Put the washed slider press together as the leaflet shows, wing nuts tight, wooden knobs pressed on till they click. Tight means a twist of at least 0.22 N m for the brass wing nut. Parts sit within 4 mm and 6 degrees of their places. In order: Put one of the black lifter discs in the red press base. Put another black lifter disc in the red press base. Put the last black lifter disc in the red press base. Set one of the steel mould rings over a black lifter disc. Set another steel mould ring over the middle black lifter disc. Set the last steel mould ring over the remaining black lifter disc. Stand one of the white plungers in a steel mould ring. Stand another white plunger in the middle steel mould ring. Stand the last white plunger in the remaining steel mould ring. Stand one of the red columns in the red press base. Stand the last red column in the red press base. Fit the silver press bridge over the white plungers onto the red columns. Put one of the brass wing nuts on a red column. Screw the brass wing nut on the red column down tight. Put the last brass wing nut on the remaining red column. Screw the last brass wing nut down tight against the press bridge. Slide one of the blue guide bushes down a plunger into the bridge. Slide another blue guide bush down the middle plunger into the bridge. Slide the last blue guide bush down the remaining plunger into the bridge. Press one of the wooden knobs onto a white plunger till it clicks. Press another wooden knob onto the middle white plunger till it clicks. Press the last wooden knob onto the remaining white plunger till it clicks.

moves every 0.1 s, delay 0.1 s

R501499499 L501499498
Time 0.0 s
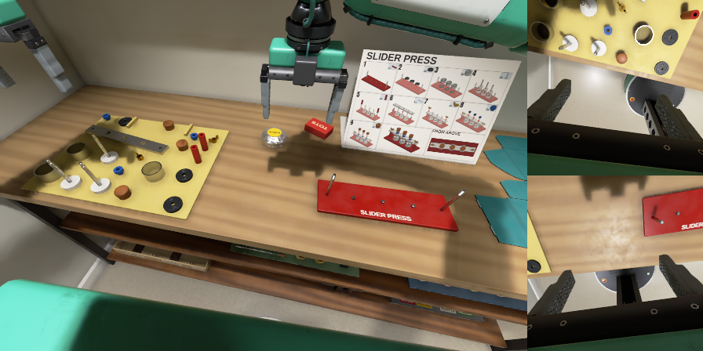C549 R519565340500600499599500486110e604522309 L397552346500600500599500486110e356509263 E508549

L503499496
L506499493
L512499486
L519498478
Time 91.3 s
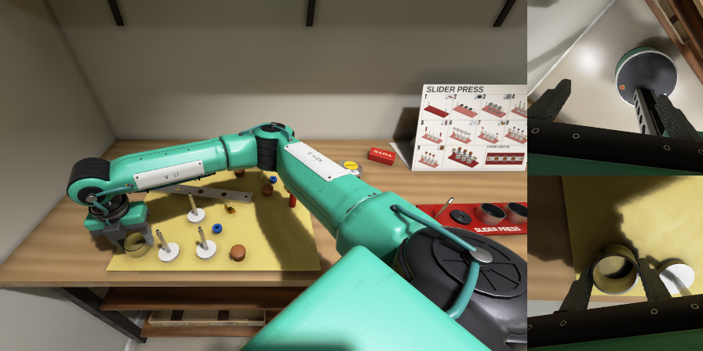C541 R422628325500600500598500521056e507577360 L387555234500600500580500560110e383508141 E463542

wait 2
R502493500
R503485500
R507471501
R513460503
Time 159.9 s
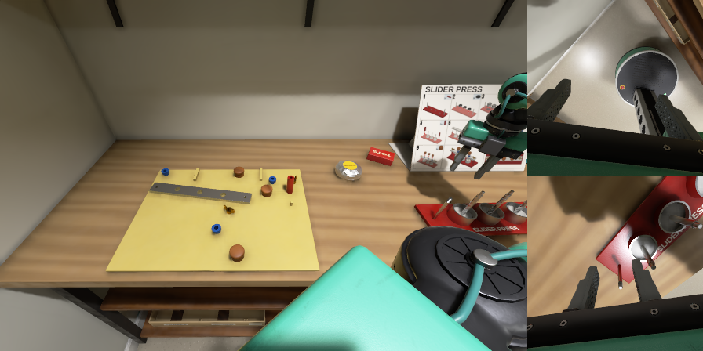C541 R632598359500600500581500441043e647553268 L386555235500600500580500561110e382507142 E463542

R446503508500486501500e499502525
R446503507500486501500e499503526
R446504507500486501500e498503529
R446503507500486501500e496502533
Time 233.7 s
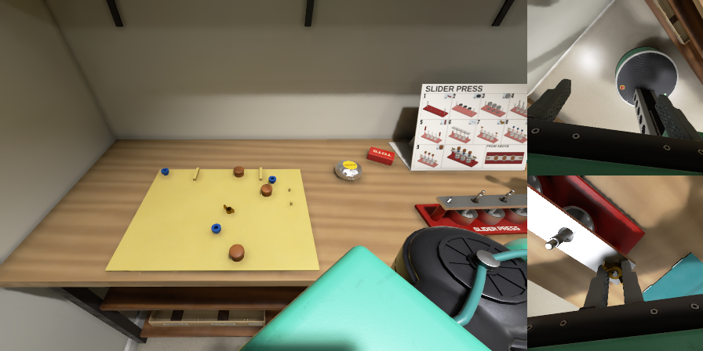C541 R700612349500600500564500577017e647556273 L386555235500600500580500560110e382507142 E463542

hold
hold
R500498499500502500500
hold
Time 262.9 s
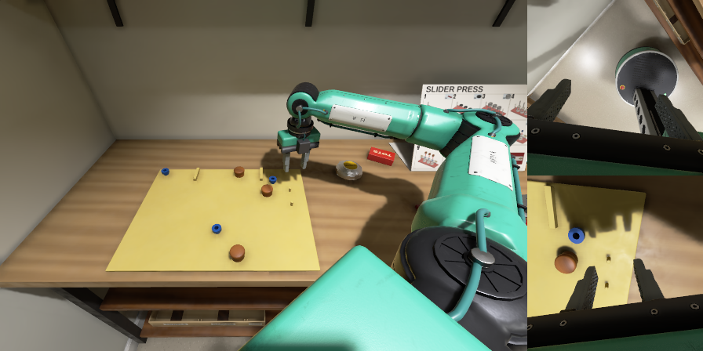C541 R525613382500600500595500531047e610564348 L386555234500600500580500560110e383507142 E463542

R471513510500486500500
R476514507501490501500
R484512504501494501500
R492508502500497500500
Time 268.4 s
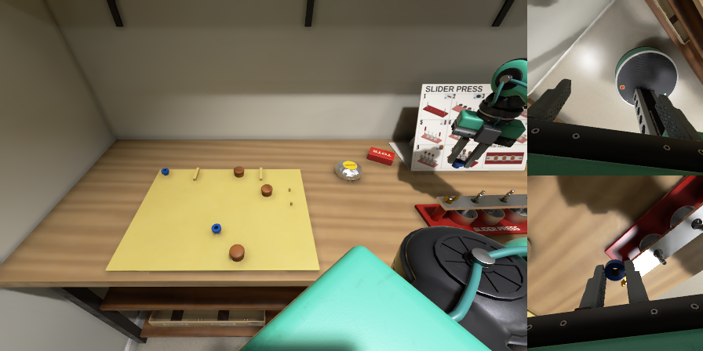C541 R633593362500600500585500447024e647552272 L386555235500600500580500560110e382507142 E463542

R552499488500512499500e500501488
R552500489500511499500
R551501489500509499500
R548502489500508499500
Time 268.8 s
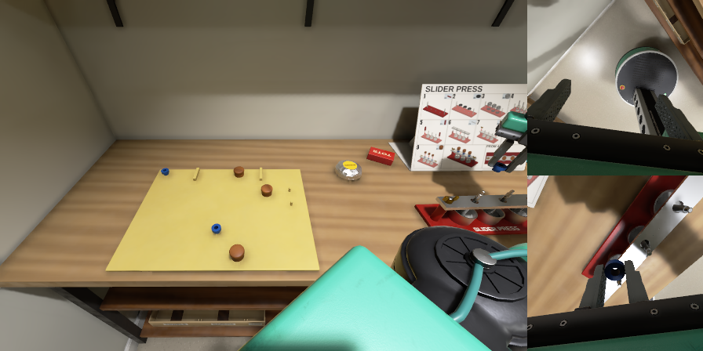C541 R656592357499600500574500433024e647552267 L386555235500600500580500560110e382507142 E463542

R543503491500507499500
R536504493500506499500e500502502
R529504494500504499500e500505502
R521506495500502499500
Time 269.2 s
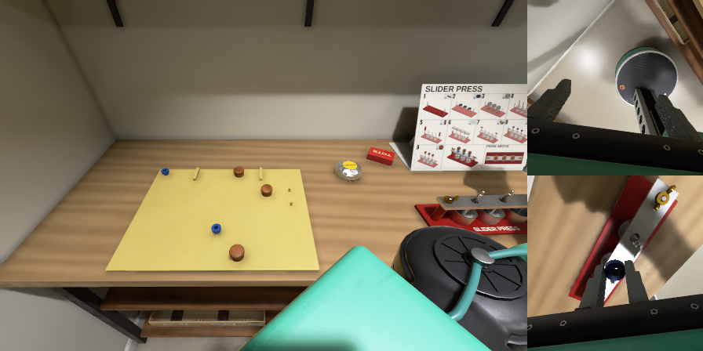C541 R675594353500600500566500425024e647551266 L386555235500600500580500560110e382507142 E463542

R514507496500502500500
R508505498
R503502499
R501500499
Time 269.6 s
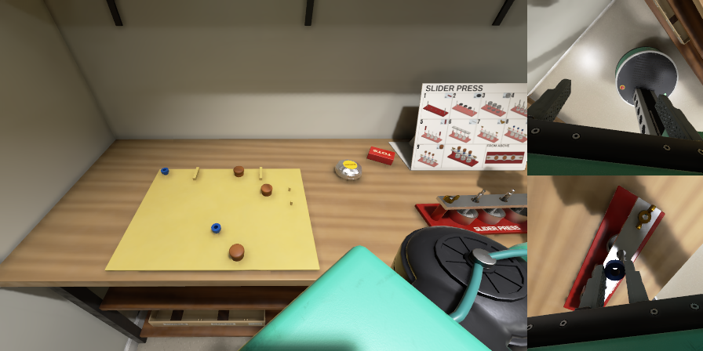C541 R682596351500600500564500423024e647552267 L386554235500600500580500560110e382507142 E463542

hold
hold
R499499499
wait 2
R497501494
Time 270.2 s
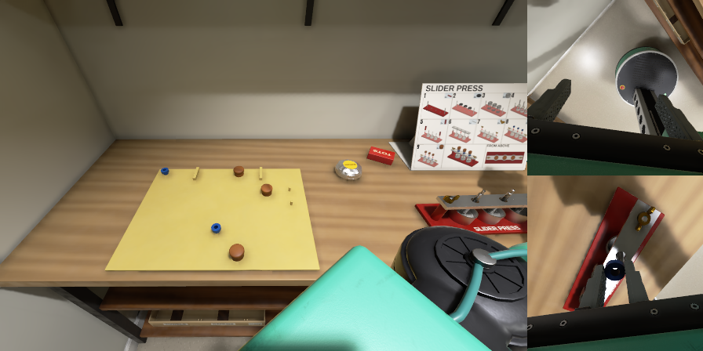C541 R683597351500600500564500423024e647552267 L386554235500600500580500560110e382507142 E463542

R496503489
R496505489501500500500
R497508494
R499510498
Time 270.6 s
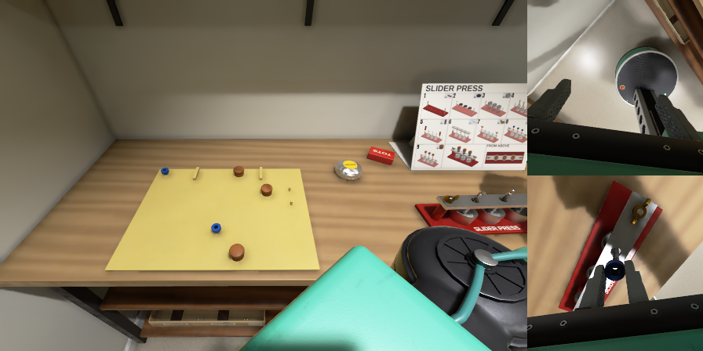C541 R681599348500600500564500423024e647553263 L386554235500600500580500560110e383507142 E463542

R500510500
R500513500
R500515500
R500514499e501509501
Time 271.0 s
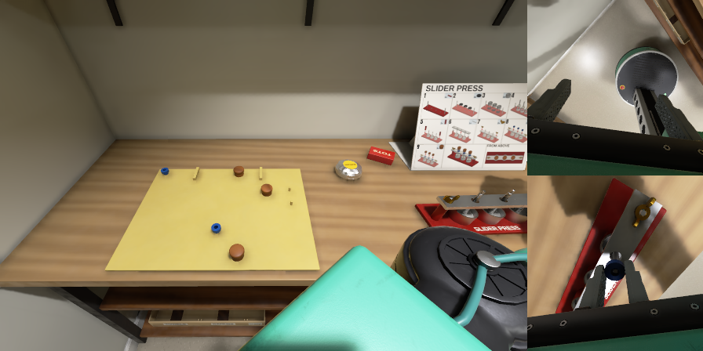C541 R681605348500600500564500423024e647555263 L386554235500600500580500560110e382507142 E463542

R500511499
R500509499
R500506499
R499505499
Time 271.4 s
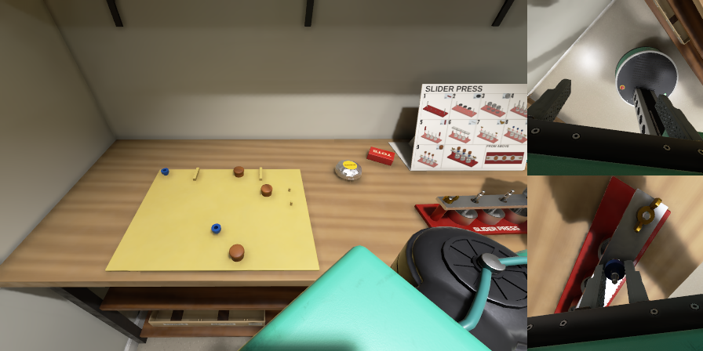C541 R682611348500600500564500423024e647558262 L386555235500600500580500560110e382507142 E463542

R499505499
R499503499
hold
hold
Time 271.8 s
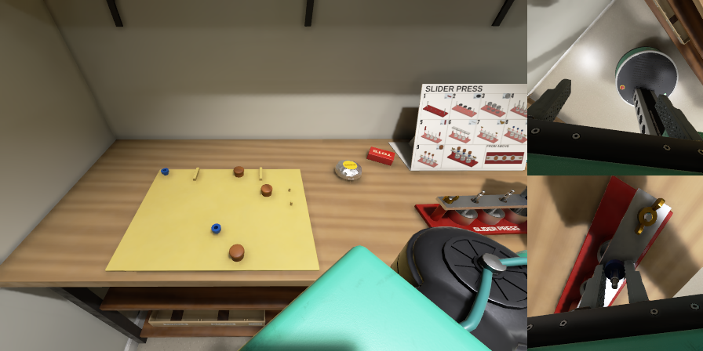C541 R682612348500600500564500423024e647559262 L386555235500600500580500560110e382507142 E463542

hold
R499499499500500500511
hold
hold
hold
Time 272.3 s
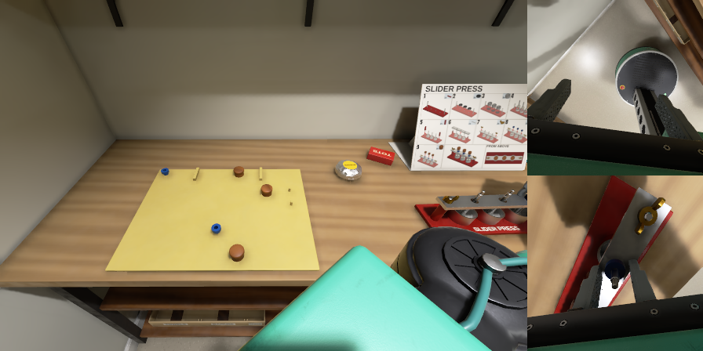C541 R682613348500600500564500423035e647559262 L386555235500600500580500560110e382507142 E463542

R500495500
R499489500
R496480500
R493469499
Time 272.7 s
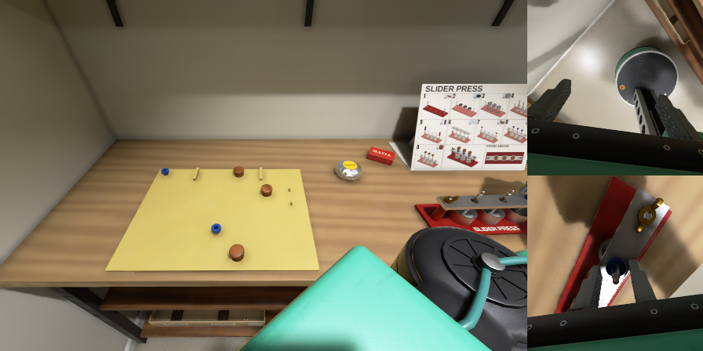C541 R681609348500600500564500423035e647558263 L386555235500600500580500560110e382507142 E463542

R484467501500498500500e499489498
R471475504500497500500e499494497
R460485506500496500506e500499498
R452493506500495500500
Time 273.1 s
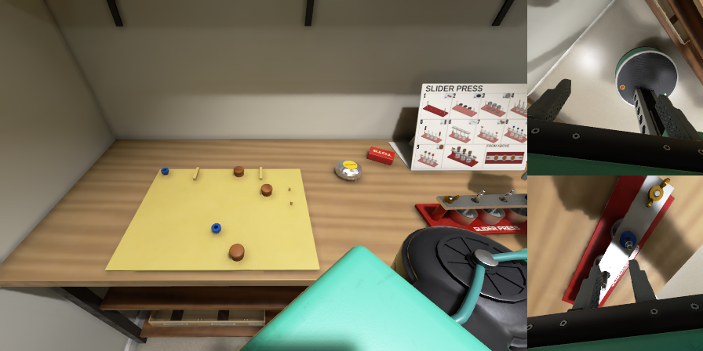C541 R672597350500600500566500425037e647553262 L386554235500600500580500560110e382507142 E463542

R447498507500495500504
R446499506500494501500
R446499505500493501500e500501504
R446499505500493500500e501504506
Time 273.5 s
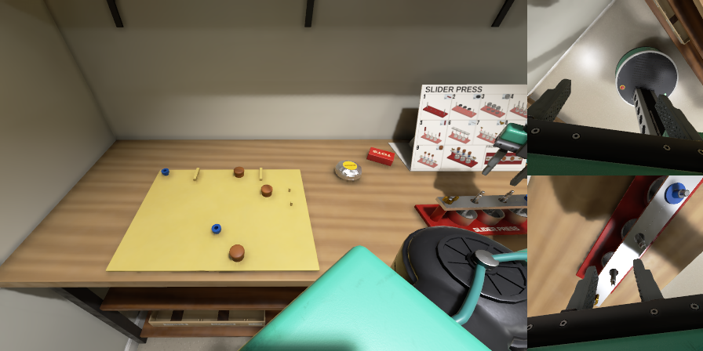C541 R649597353500600500572500431046e647553261 L386555235500600500580500560110e382507142 E463542

R446499504500492501500
R446499504500492501500
R446500503500492501500
R445499502500491501500e500502521
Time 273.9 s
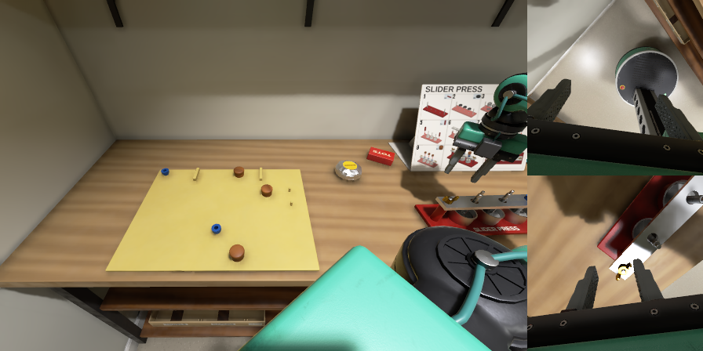C541 R626597355501600500580500440046e647553265 L386555235500600500580500560110e382507142 E463542

R445500501500491501500e500503523
R446500501500491501500e500503525
R446499500500490500500e499501529
R446499499500490500500e497500533
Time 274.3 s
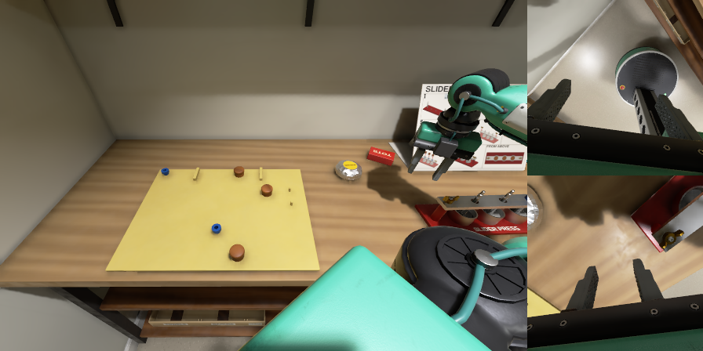C541 R602597356500600500587500452046e647554275 L386555235500600500580500560110e383507142 E463542

R446500498500490501500e495501536
R446501497500490501500e494502538
R447502496500490501500e490505543
R447503496500491501500
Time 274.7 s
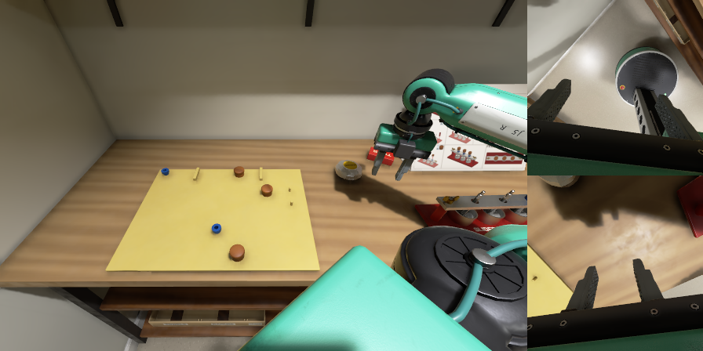C541 R578597355501600500594500466046e646554291 L386555235500600500580500560110e383507142 E463542

R447504496500491501500
R447504495500490500500
R447504493500490500500
R447506492500491501500
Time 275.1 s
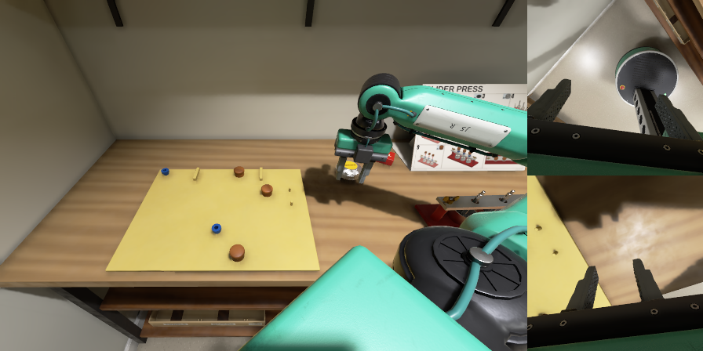C541 R555599354501600500598499480046e639556312 L386555235500600500580500560110e383507142 E463542

R447507492500491501500
R447507492500491501500
R448508491500491501500
R448509490500491500500
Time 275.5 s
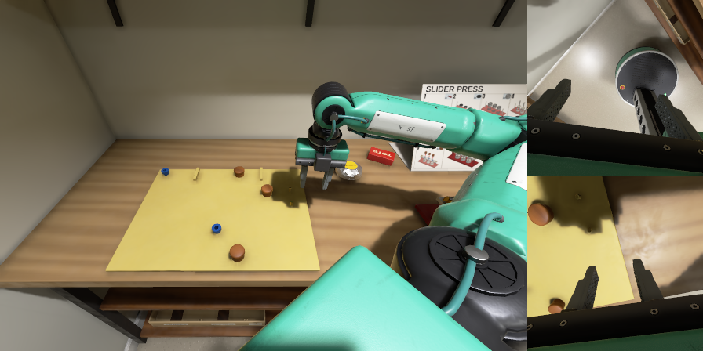C541 R531603351500600500600500493046e624561335 L386555235500600500580500560110e383507142 E463542

R449509489500492500500e450511543
R449510489500492501500
R449510489500493501500
R450512488500493500500
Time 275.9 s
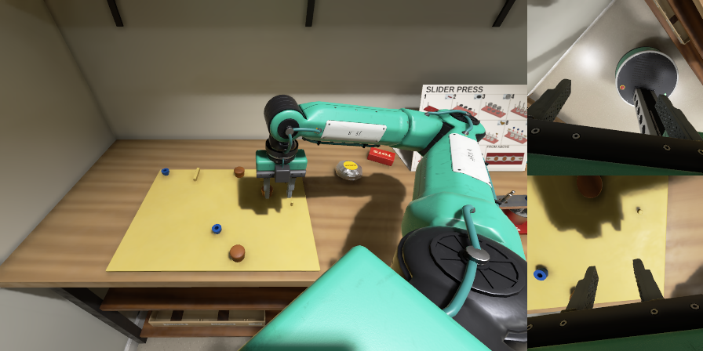C541 R509608347500600500600500506046e602566354 L386555234500600500580500560110e383507142 E463542

R450513488500493500500
R450513486500494501500e444510520
R453513486500495501500
R457513488500495501500
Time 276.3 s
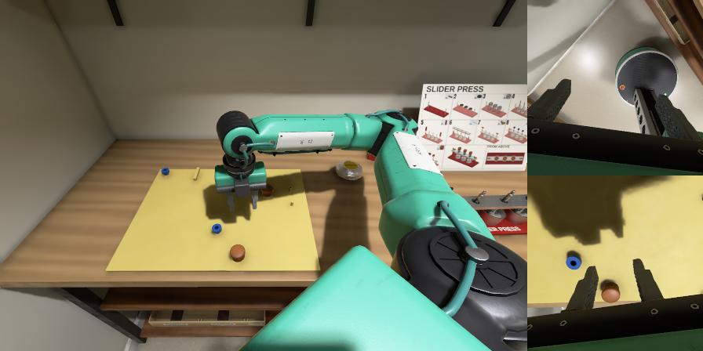C541 R487613341501600500599499516046e577571365 L387555234500600500580500560110e383507141 E463542

R464514489500496501500
R474514492
R484512495500499501500
R492508497
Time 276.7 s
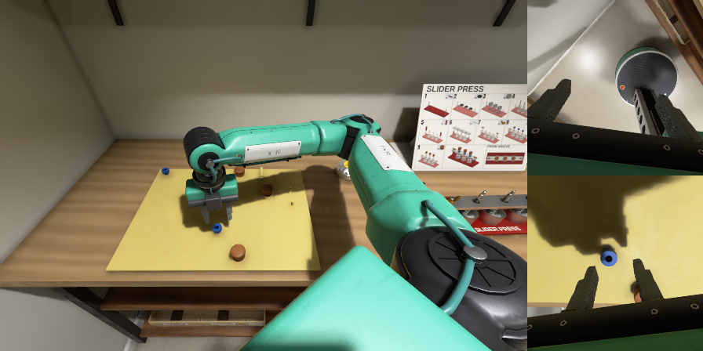C541 R472620338501600500598499520046e559576368 L387555234500600500580500560110e384507141 E463542

R497504498
hold
hold
hold
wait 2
